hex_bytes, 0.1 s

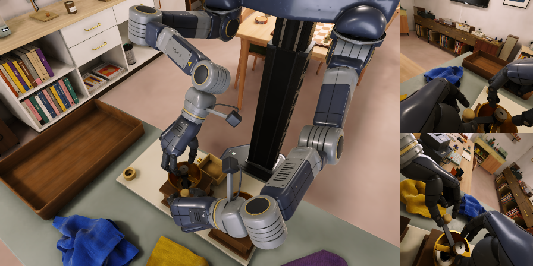R -61 521 378, 0 100 0, -75 0 -66, 32, tips 15 23 125, 23 70 126, 6 70 126, -10 40 66, -21 39 60. L -58 542 305, -20 67 72, 96 0 27, 15, tips 15 -25 125, 15 -67 125, 6 -43 74, -10 -40 66, -21 -39 59. Base. Camera 1515, -3 73 69, 100 4 0

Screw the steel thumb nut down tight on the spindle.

8077F88418007FC7E3AA6800800800800800800800800800800800800800800800800800800800800800D8F800800800800800800800800800800800800800800800800800800
